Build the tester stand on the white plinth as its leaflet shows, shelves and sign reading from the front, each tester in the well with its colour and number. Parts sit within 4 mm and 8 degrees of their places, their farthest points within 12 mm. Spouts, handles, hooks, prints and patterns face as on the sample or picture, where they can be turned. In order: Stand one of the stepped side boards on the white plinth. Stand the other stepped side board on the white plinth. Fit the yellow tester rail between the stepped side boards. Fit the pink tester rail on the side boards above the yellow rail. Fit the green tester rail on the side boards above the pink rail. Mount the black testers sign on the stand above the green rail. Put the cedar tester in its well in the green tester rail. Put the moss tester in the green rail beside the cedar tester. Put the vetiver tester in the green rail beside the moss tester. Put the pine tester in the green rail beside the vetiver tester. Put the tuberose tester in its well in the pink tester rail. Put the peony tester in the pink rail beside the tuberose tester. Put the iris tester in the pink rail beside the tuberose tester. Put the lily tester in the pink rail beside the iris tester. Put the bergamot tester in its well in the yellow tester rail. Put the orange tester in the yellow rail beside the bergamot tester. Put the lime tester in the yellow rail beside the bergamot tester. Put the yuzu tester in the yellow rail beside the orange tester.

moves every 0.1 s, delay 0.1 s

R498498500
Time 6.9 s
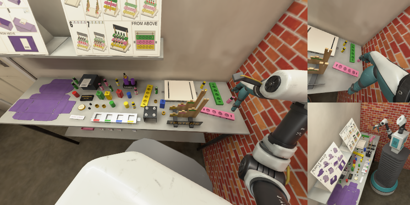C556 R592595321500600500544500590096t515488623i521606624m504606625r487607622l472604602e589607250 E526555

hold
Ri501500500r500489501l500498501
Ri502500500m501500500r500458494l502476507
Rm502500500r502436467l506446496
Rm502500500r503448447l507438468
R499499499i501500500r502475456l504461454
Rl502488462
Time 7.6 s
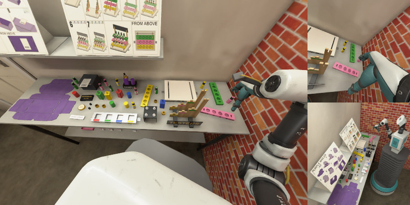C556 R592595321500600500544500590096t515488623i523606624m506606625r490540581l478542588e590607250 E526555

hold
Rr500501495l501501494
R498495500r500500498l500500498
R498488500r500500498e501490499
R498479500r500500498e500481498
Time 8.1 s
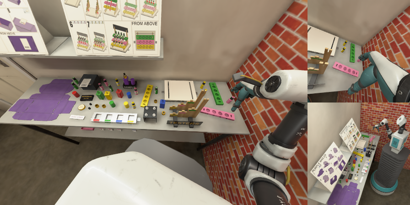C556 R592594321500600500545500590096t515488623i524605624m506606625r490540568l479539560e590607250 E526555

R499471499r500500498e500473498
R498472499r500501499e501473498
R498474499r500501499e500475498
R498477500e500477497
R499483500e499481494
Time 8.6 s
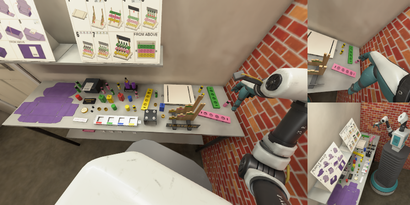C555 R593593323500600500544500590096t515488623i524605624m506606625r490540566l478539560e590605253 E526555

R499491500e499488493
hold
hold
R498499500
hold
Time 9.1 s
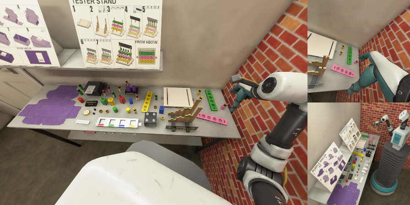C555 R594596323500600500545500590096t515488623i524605624m506606625r490540566l478539560e590607251 E526555

hold
R499498504504502504500t500510501i500486501m500489500
R501498508508505509500t500512501i500485501m500488500
R504499513513509516500t500513501i500487500m500488500
R505498516517511521500t500512500i500489500m500488500
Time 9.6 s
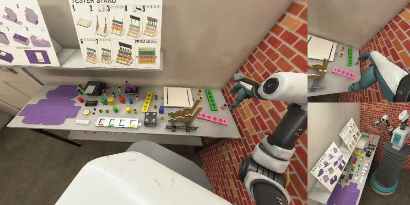C555 R594595326492599507548498587081t515498624i524592626m506596625r490540566l478539560e593607248 E526555

R506497517519513525500t500513500i500488500m500488500
R506496515520513526500t500512500i500488500m500488500
R506496514520513527500t500512500i500488500m500488500
R507495512519513528500t500511500i500488500m500488500
R508494510519513529500t500510500i500489500m500488500
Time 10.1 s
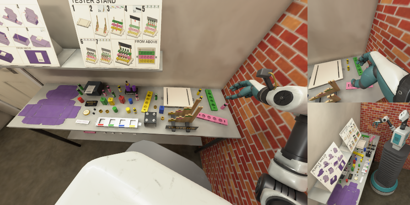C555 R596594335458580542568497574046t515515624i524575626m506578625r490540566l478539560e599606233 E526555

R508494508519513529500t500509500i500494500m500489500
R508494505518512529500t500508500i500496500m500495500
R509494504518512529500t500503500m500496500
R510493502518512529500t500499500m500499500
R510493501518512528500t500504499i500497499m500496499r500500499l501500499
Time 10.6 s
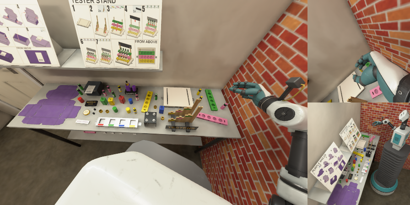C555 R600590339441540570579512560024t515527625i524565626m506567626r490540566l478539560e599608222 E526555

R510493498518511528500t500502500i500501500m500499500r501500500l501500500
R510493497519511528500i500501500r500500501
R511493494519512529500m500501500r500500501
R512493493519512529500
R512493491519511529500
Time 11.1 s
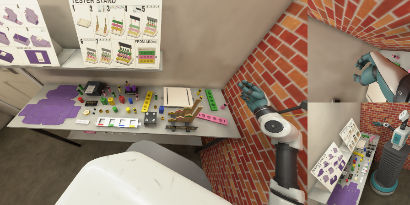C555 R607585339453481586578536551022t515528624i524565625m506565625r490540566l479539560e591614213 E526555

R512493490519511528500
R512493489519511528500
R511493488519510527500
R510494489517508523500e470517506
R508496491513506518500e466518510
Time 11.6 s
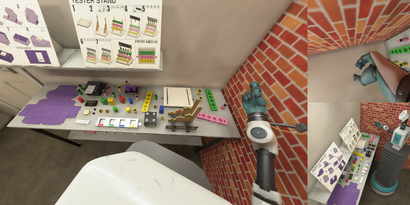C555 R615581333487439578565554553022t515528625i524565625m506565625r490540566l479539560e580621212 E526555

R506496492511506515500e469515511
R505494492511506515500e478509507
R508493489515508520500e485506505
R511493485519509524500
R512494483521510526500
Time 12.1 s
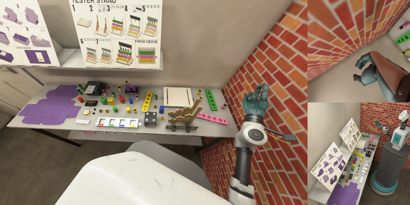C555 R620579328513425565555559558022t515528625i524565625m506565625r490540566l479539560e570626216 E526555

R512495482522510527500
R511495482523510527500
R511496482524510525500
R511497482524509525500
R510498481524509525500
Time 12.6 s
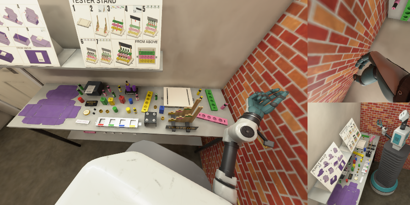C555 R630578316560424524539554575022t515528625i524565625m506565625r490540566l479539560e557629225 E526555

R509499481524510525500
R507501480525511525500
R505502480525510524500
R504503480524510524500
R502505479524510524500
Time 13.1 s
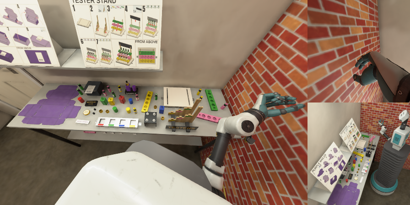C555 R635580305588454485533534588022t515528625i524565625m506565625r490540566l479539560e548629235 E526555

R500506479524511524500
R498509478524512524500
R497509479524512524500
R495511479524513524500
R494511480523513524500
